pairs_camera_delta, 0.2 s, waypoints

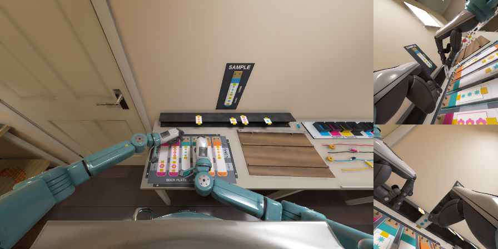R 60 77 624, 0 -17 99, 13 -98 -17, 0, tips 15 39 124, 17 51 125, 6 44 66. L -27 80 668, 50 31 81, -71 68 18, 0, tips 21 -44 80, 18 -45 124, 6 -43 75. Base. Head 0 50. Camera 628, 0 -64 -77

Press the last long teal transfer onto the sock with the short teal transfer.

R: position x=-5 y=+28 z=+2 rotation rx=+0.0 ry=+0.1 rz=+0.0 thumb thumb_x=+0 thumb_y=+5 thumb_z=-1 index index_x=+1 index_y=-2 index_z=-2 middle middle_x=+0 middle_y=+0 middle_z=+0 | L: position x=+13 y=-1 z=+4 rotation rx=-1.7 ry=-2.1 rz=+1.8 thumb thumb_x=+0 thumb_y=-1 thumb_z=+0 index index_x=+0 index_y=-2 index_z=+0 middle middle_x=+0 middle_y=+0 middle_z=+0 | base forward=+0 left=+0 turn_left=+0.0 | head pan=-0.1 tilt=-0.1
